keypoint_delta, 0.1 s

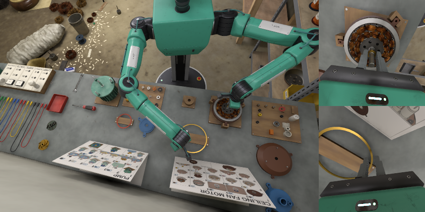R 15 978 143, -1 100 1, -84 0 -55, 18. L 324 930 365, 0 100 -1, 21 0 98, 22. Base. Camera 1810, -11 92 38, 99 12 0

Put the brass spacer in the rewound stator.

R500500500 L499517500496500480505501522
